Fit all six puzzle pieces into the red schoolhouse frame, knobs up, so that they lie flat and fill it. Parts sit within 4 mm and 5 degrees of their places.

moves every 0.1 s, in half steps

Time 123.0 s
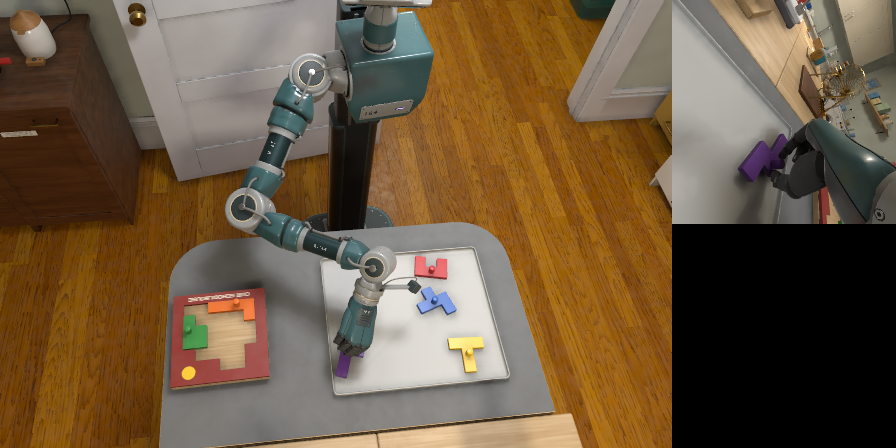C558 R514808361466594495497494400009t515528624i516561626m507544574r490541566l478539560e457767427

Rt500504500i501493500
Rt500504500i501493500
Rt499500500i500496499
Rt500504499i501494498m500500499r500500499l501500499
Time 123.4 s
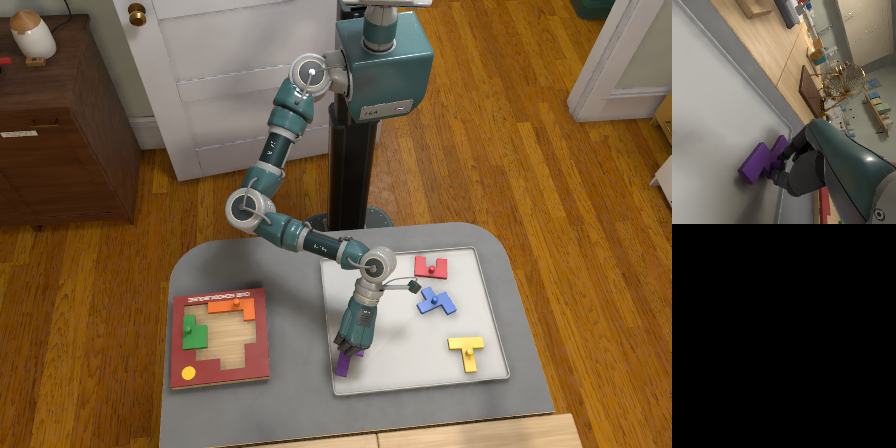C558 R514808361466594495497493400006t515529625i516555626m507544574r490541566l478539560e457767427

Ri501495497m500500497r500500497l501501498
R501496502i500498498l501500497
R501478502m500500497r500500497
R499458504500498500500m500500497l500500498e493478491
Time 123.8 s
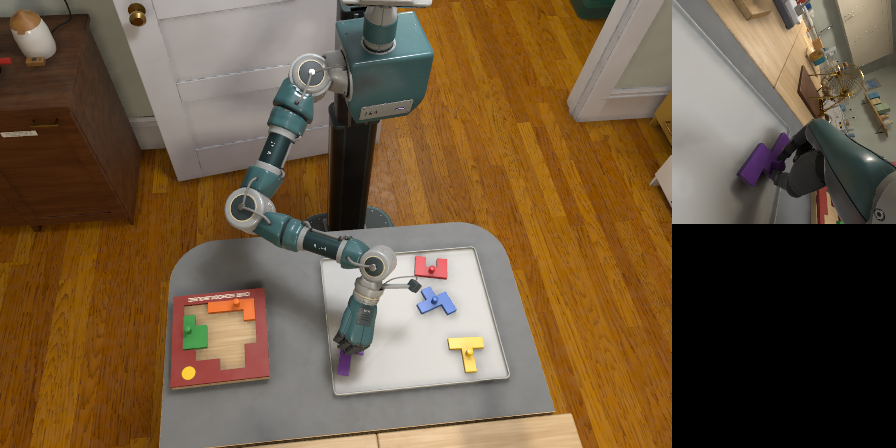C558 R513806360466594495497493400005t515529625i516556625m507544570r490540562l479539557e457766427

R491442507500486500500
R480438510501474502500
R462446513501468502500
R448460515500464500500t501505499r500501499l500501499
